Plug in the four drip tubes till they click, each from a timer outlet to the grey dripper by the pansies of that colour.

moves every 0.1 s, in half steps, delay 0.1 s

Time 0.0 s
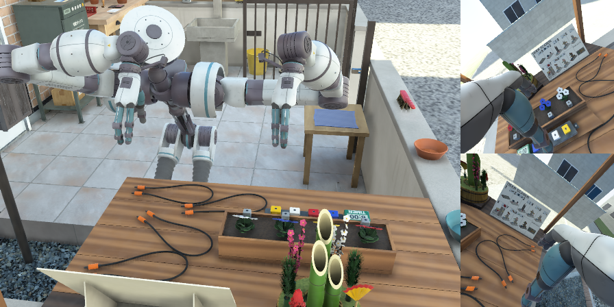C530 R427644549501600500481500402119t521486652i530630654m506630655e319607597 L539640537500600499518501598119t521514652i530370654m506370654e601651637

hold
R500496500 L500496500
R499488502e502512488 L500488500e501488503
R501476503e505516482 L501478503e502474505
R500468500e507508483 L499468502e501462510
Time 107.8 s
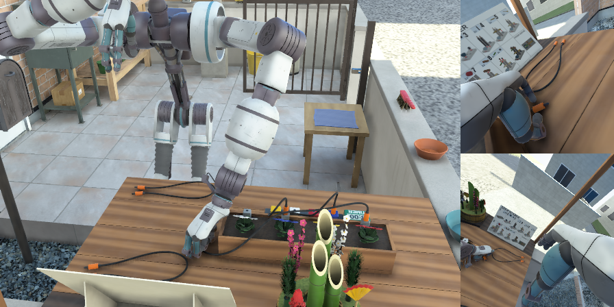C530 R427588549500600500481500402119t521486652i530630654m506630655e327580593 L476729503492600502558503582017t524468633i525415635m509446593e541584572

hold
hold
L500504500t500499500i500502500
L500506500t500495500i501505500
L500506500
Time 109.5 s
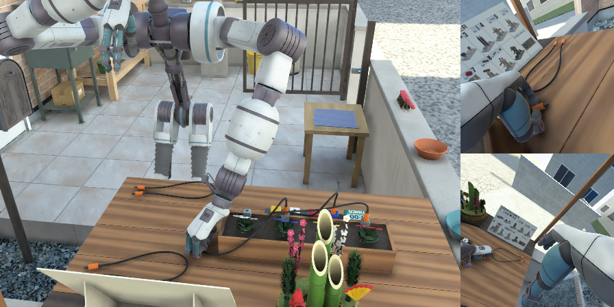C530 R427588549500600500481500402119t521486652i530630654m506630655e327580593 L476729503492600502558503582002t524460632i527430635m509446591e541585572

Lt501488496i502511495m500500496
L500500500m500500496
L497480501496504498500m500500496
L494452503493510496500m500500496
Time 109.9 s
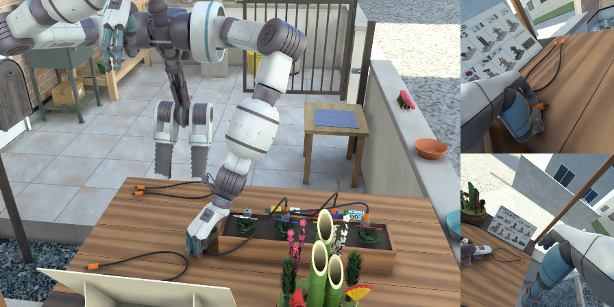C530 R427588549500600500481500402119t521486652i530630654m506630655e327580593 L476729503493600501558503582000t524459632i528430635m509446585e541585572

L494414506488516493500
L501392514485520490500m500500496
L520386518483520489500
L541392520484518487500e531408556
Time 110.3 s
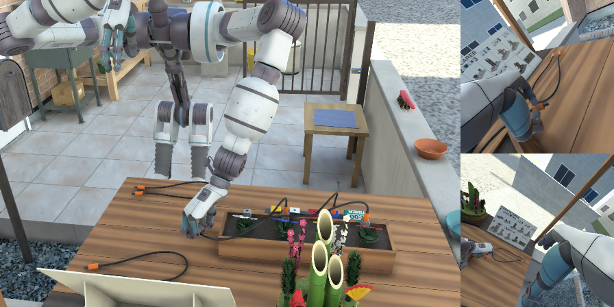C530 R427588549500600500481500402119t521486652i530630654m506630655e327580593 L476710505498600491568508573000t524459633i527430635m509446581e540569576

L561404522484516487500m500498499
L573410521483514486500
L583420524483514484500
L587426524483512484500
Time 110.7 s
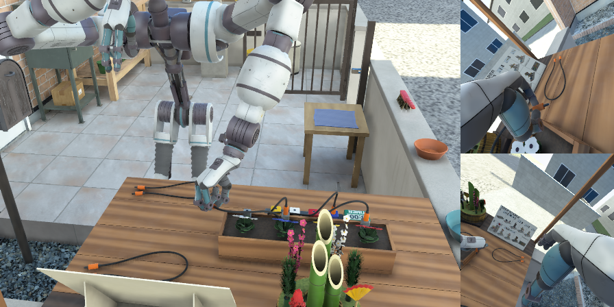C530 R427588549500600500481500402119t521486652i530630654m506630655e327580593 L490689508505597477576511564001t524459633i527430635m509444579e549551589

L595434526482510483500
L598440528480508482500e543454580
L602448530481508481500
L606458530479506480500
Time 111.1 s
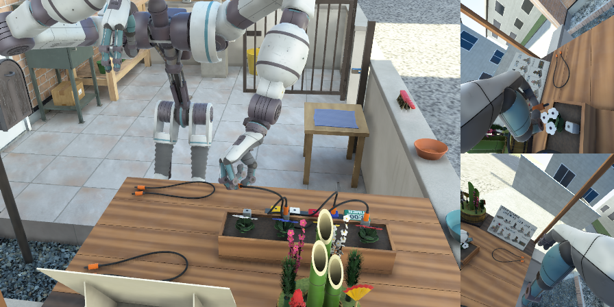C530 R427588549500600500481500402119t521486652i530630654m506630655e327580593 L510675513514591462582510556001t524459633i527430635m509444579e560540606

L608468531475504480500
L609478534473504479500e507466547
L611492535470502475500e515484540
L613508536467500473500e532510538
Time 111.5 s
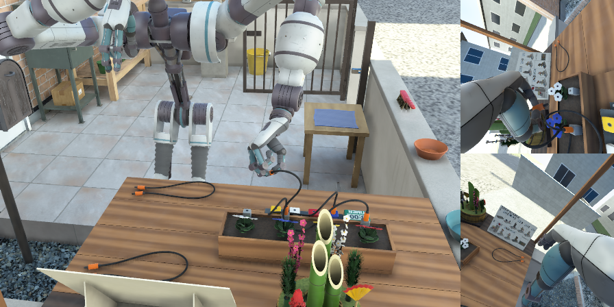C530 R427588549500600500481500402119t521486652i530630654m506630655e327580593 L534668519525579444586509551001t524459633i527430635m509444579e566533620

L610534536464498474500e536534517
L602554534461498475500
L590576530461496475500
L575592525463494476500
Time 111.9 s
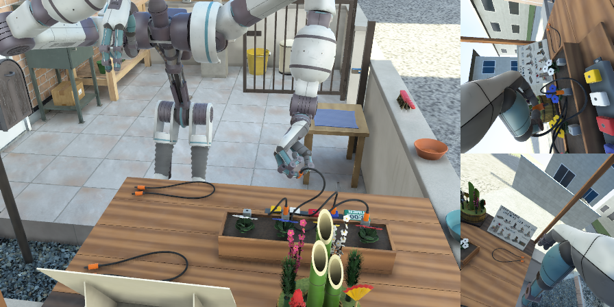C530 R427588549500600500481500402119t521486652i530630654m506630655e327581593 L557675525537556426587507549001t524459633i527430635m509444579e574540625

L555600520467494478500
L539596516471496482500
L526576512477496488500e554622522
L514552508484498491500e536592522
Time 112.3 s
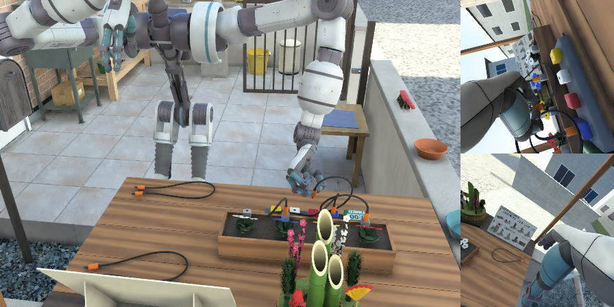C530 R427588549500600500481500402119t521486652i530630654m506630655e327580593 L568694528546532417586507551001t524459633i527430635m509444579e589568625

L504528505e517550511
L501514503e506518506
L500502500500500500500
hold
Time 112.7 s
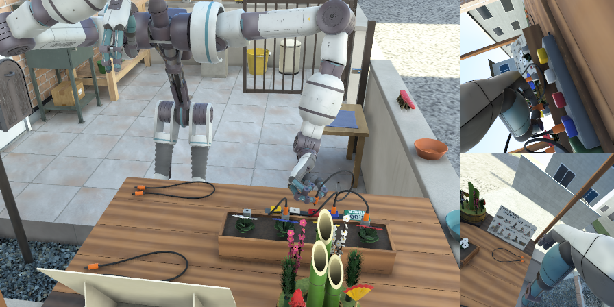C530 R427588549500600500481500402119t521486652i530630654m506630655e328581593 L570699529548526416586507551001t524459633i527430635m509444579e594581628

L500500500t503488495m500500499
hold
hold
hold
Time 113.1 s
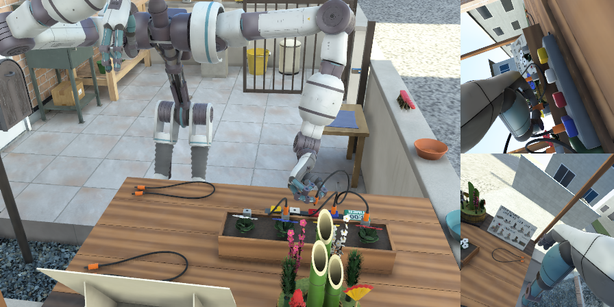C530 R427588549500600500481500402119t521486652i530630654m506630655e328580593 L570699529548526416586507551001t524458633i527430635m509444578e594581628

hold
hold
hold
hold
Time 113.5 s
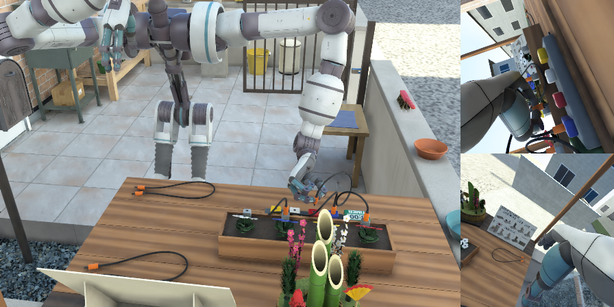C530 R427588549500600500481500402119t521486652i530630654m506630655e328581593 L570699529548526416586507551001t524458633i527430635m509444578e594581628

hold
hold
L499502497
L498506495497500501500
L499510493496500503500
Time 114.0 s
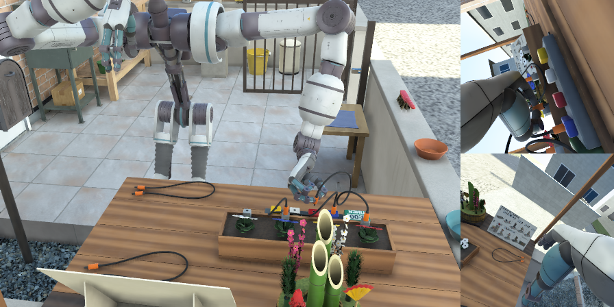C530 R427588549500600500481500402119t521486652i530630654m506630655e328580593 L570699529548526416586507551001t524458633i527430635m509444578e594581628

L501514494495500504500
L502510492495502504500
L500508496
hold
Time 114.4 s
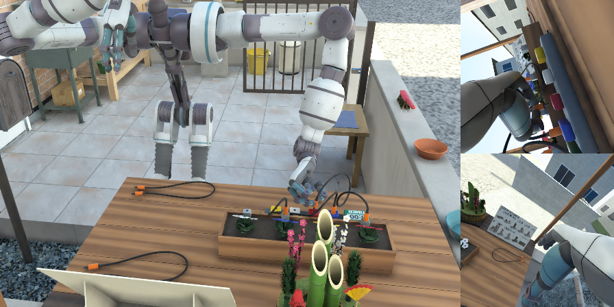C530 R427588549500600500481500402119t521486652i530630654m506630655e328581593 L570701527547524415586511551001t524458633i527430635m509444578e596587631

L499500502
hold
L500500500
L502504501501500498500
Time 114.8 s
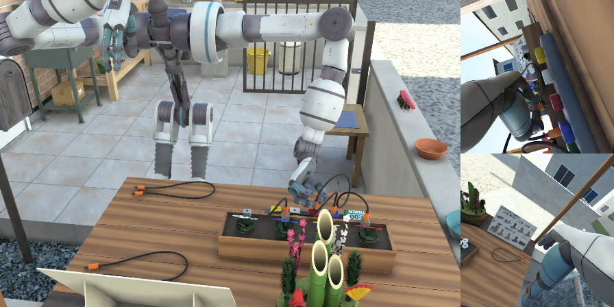C530 R427588549500600500481500402119t521486652i530630654m506630655e328580593 L570701527546524415586512550001t524458633i527430635m509444578e596588632

L502504501
L500506500499500497500
L500506500
L500506500
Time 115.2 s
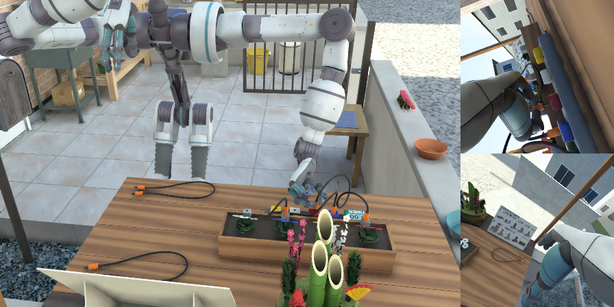C530 R427588549500600500481500402119t521486652i530630654m506630655e328580593 L570702527547524415586510550001t524458633i527430635m509444578e597589632

L498504499
L500506500
L500506500
hold
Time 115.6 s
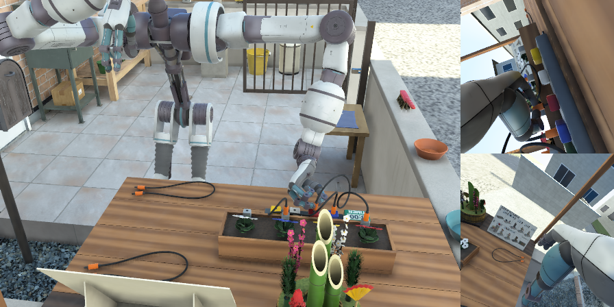C530 R427588549500600500481500402119t521486652i530630654m506630655e328581593 L570703527547523415586510550001t524458633i527430635m509444578e597591633

hold
hold
hold
hold
L499502502503500499500
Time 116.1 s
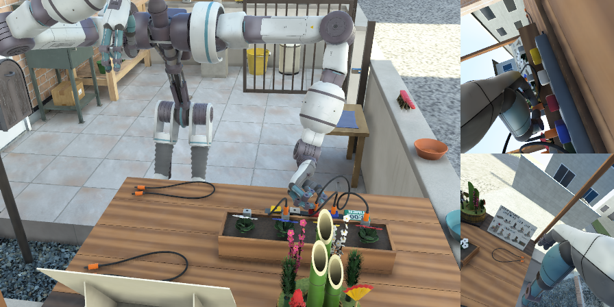C530 R427588549500600500481500402119t521486652i530630654m506630655e328581593 L570704527547523415586510550001t524458633i527430635m509444578e597592633

L498502504
L497502505503500499500
L497502505504500500500
L497502505
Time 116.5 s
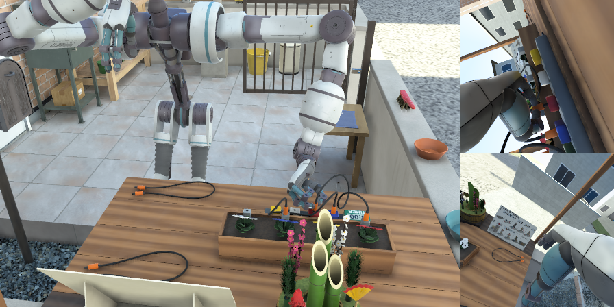C530 R427588549500600500481500402119t521486652i530630654m506630655e328581593 L569704527547524415586509550001t524458633i527430635m509444578e597590632

L497502505503500499500
L500502504503500499500
hold
hold
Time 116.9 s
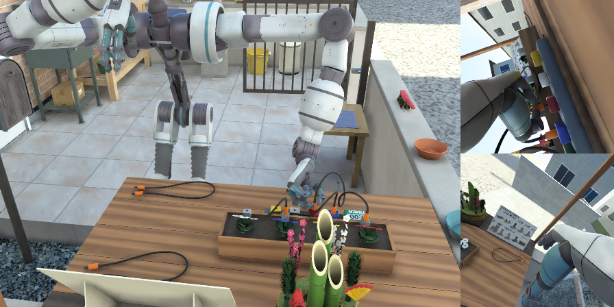C530 R427588549500600500481500402119t521486652i530630654m506630655e328581593 L569704528547526416586508550001t524458633i527430635m509444578e596588631

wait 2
Lt503482490i503518489m500500501
L500502500t505473484i506525482
L500508500498500504500i505526482e504510505
L501512503496500507500t505471483i505527481
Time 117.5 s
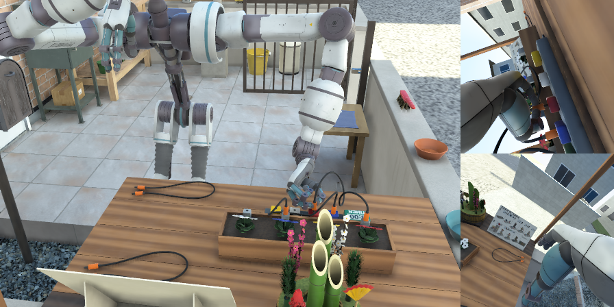C530 R427588549500600500481500402119t521486652i530630654m506630655e328581593 L569704528547526416586508550000t524457632i528431635m509444579e596588631

L501516503496502507500i506527482
L501520503495500509500
L502520501495500509500i506527481
L502520501495500509500e513546534
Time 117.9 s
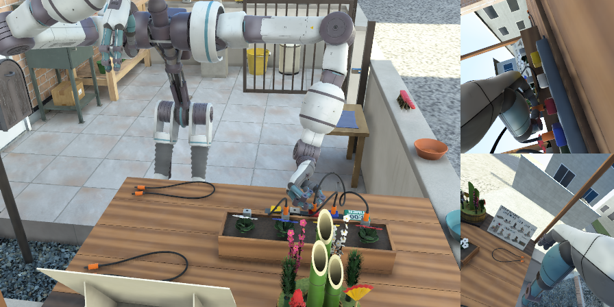C530 R427588550500600500481500402119t521486652i530630654m506630655e327580593 L569706528545526415586514550000t522457633i527431636m509444579e598594635

L502524501495500509500e511548531
L504528502495500509500e507546524
L505530503495500509500e507538522
L505528503496500507500t511473484m500500499e504538518
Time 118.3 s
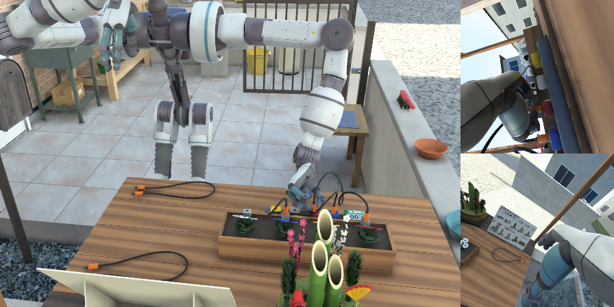C530 R426588550500600499481500402119t521486652i530630654m506630655e327580593 L568707528544525414584521549000t516456632i527431636m509444579e600601639

L507526504e502522505
L507522504501500503500
hold
hold
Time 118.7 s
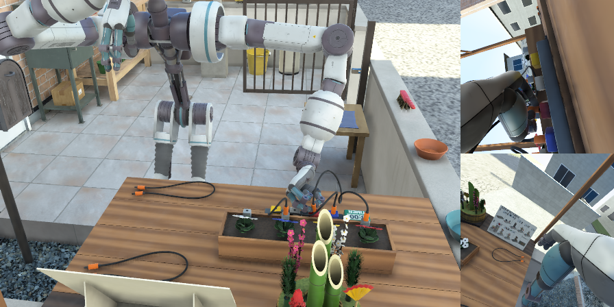C530 R426588550500600500481500402119t521486652i530630654m506630655e327581593 L568708528543525413583526549000t512454631i528432635m509444578e601606643

hold
hold
hold
L508516502506500492500t516476487i506525482e506514523
L505514503509500487500t515480490i505522485e514538567
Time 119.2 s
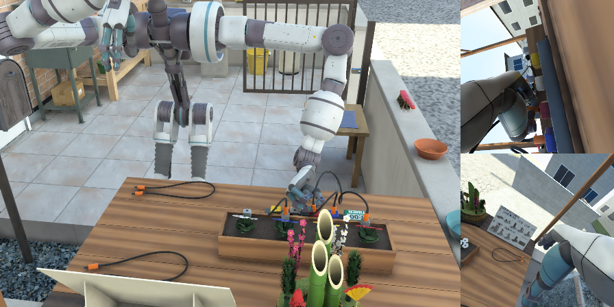C530 R426588550500600500481500402119t521486652i530630654m506630655e327581593 L568708528543525413583526548000t511454631i528432635m509444578e601606643

L504512502510500485500t515483492i504518488e512550579
L504508502510500485500t514487494i503515490e507550572
L502506501510502485500t513489496i503513492e503532549
L500504500508502486500t511489496i502512492
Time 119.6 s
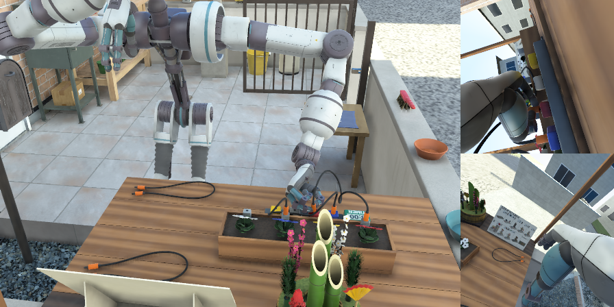C530 R426588550500600500481500402119t521486652i530630654m506630655e327580593 L568708528546526415585515550000t514455631i528431636m509444578e604617661

L500506500505502491500t510490496i500511493
Lt508490496i499510494
L502506501501500498500
Lt507490497
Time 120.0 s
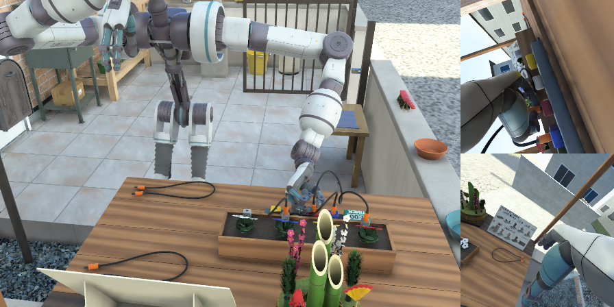C530 R427588549500600500481500402119t521486652i530630654m506630655e327580593 L568707528546526415586508550000t517458632i529432635m509444578e605619665

Li502510495
L501506498
hold
hold
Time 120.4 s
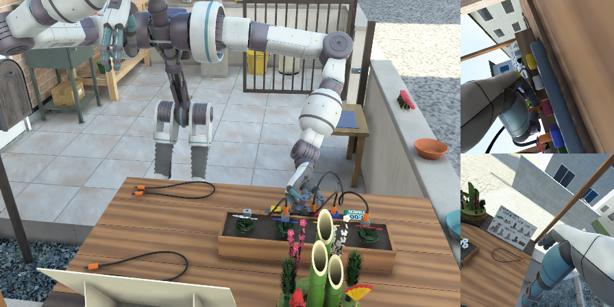C530 R427588549500600500481500402119t521486652i530630654m506630655e327580593 L568707528547526415586507550000t518458632i529432636m509444578e605618665

Lt505490496i500509495
hold
hold
L503506499
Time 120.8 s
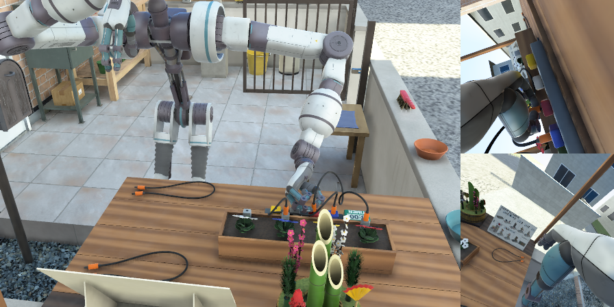C530 R427588549500600500481500402119t521486652i530630654m506630655e327580593 L568708528547526415586507550000t518458632i528432636m509444578e605618664

L504506500
L504508500
L504508500t504490497
L504510500
hold
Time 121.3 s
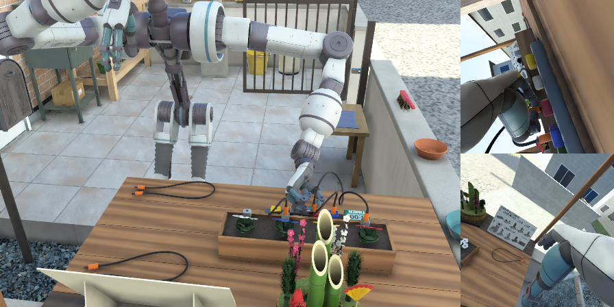C530 R426588549500600500481500402119t521486652i530630654m506630655e327580593 L568708528547526415586507550000t518458632i528431636m509444578e605619665

hold
L501502498
hold
hold
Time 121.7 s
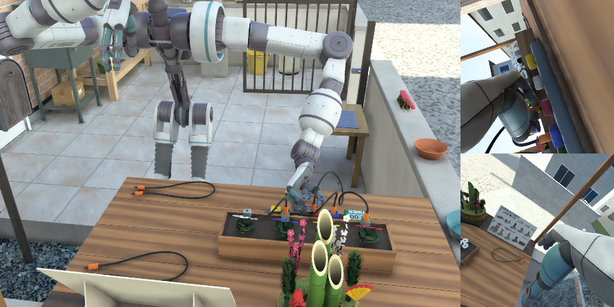C530 R427588549500600500481500402119t521486652i530630654m506630655e327580593 L568708528547526415586507550000t518458632i527431636m509444578e605619665

hold
L500500500
hold
hold
hold
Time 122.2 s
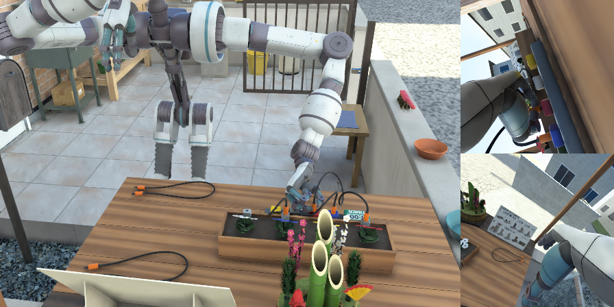C530 R427588549500600500481500402119t521486652i530630654m506630655e327580593 L568707528547526415586507550000t518458632i527431636m509444578e605619666

Lt503491496
Lt502496498i501504497
Lt500500501i500501500
Lt500501500i500499500
hold
L501502498t501501500i500499500
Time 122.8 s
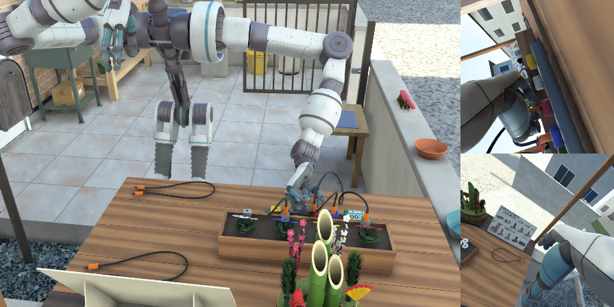C530 R427588549500600500481500402119t521486652i530630654m506630655e327580593 L568707529547526415586507550002t518460633i527430636m509444578e605619666

Li500498500
Lt501505500i499494500m500500502
Lt504510502i499489499m500501507
Lt505509500m500502509
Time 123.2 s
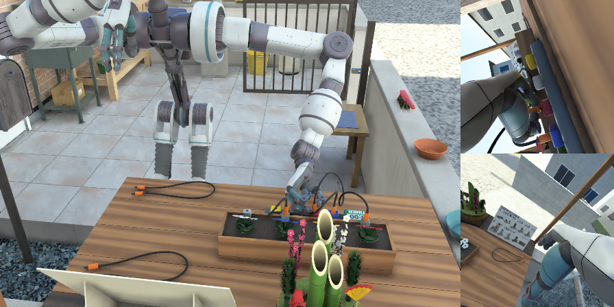C530 R427588549500600500481500402119t521486652i530630654m506630655e327580593 L568708528547526415586507550006t518462633i527427636m509444579e605619665

Lt504502500i499495499m500501509
Lt502497500m500500507
Lt501496500
Lt501497500m500500503
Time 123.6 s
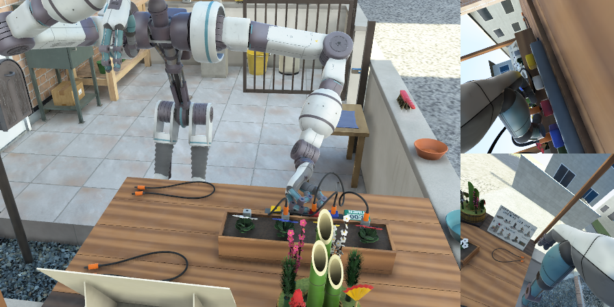C530 R427588549500600500481500402119t521486652i530630654m506630655e327580593 L568708528547526415586507550015t523468633i526418635m509446590e605619665

hold
hold
L503498499
L504496500
L504492502
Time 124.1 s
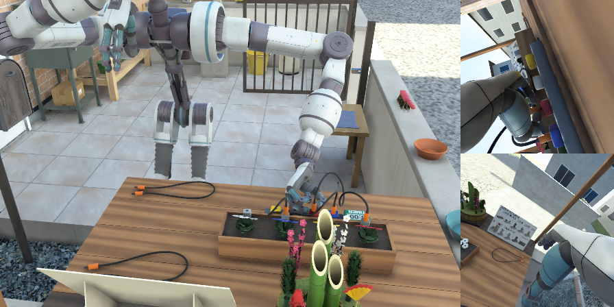C530 R427588549500600500481500402119t521486652i530630654m506630655e327580593 L569707528547526415586507550013t524465633i526418635m509446593e605619665

L502488501
L502488501
L500490500
hold
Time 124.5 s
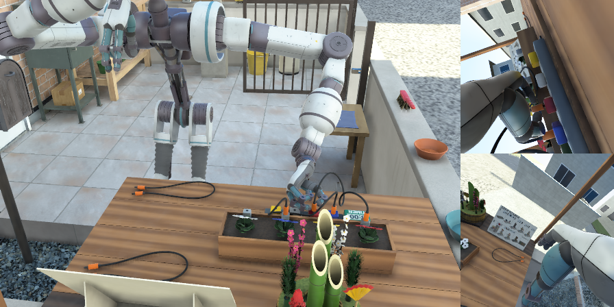C530 R427588549500600500481500402119t521486652i530630654m506630655e327580593 L569705528547526415586507550013t524465633i526418635m509446593e605620669

L500498500
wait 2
Li500501500
Lt500497500i501505500
Lt500497500
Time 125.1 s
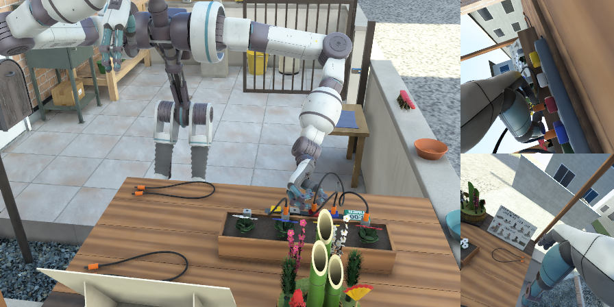C530 R427588549500600500481500402119t521486652i530630654m506630655e327580593 L569705529547526415586507550012t524465633i526419635m509446593e605621670

Lt500497500i501505500
Lt500497500i500505501
hold
Lt500497500i500505500
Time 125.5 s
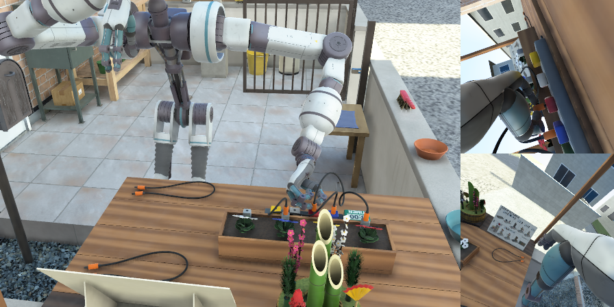C530 R427588549500600500481500402119t521486652i530630654m506630655e327580593 L569705528547526415586507550005t524461634i527425635m509446593e605621670

Lt500496500i501506500
Lt500501499i500501499
Lt500497497i501504497m500500499
Lt501491495i502508494m500501496
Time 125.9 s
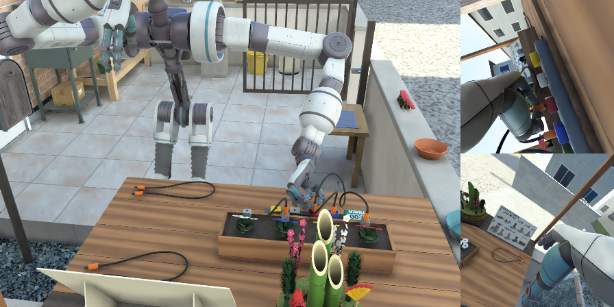C530 R427588549500600500481500402119t521486652i530630654m506630655e327580593 L569705529547526415586507550002t524460634i527429637m509446593e605621670

Lt501488495i502511494
Lm500500496
Lt501489495i502511495m500500496
Lm500500496
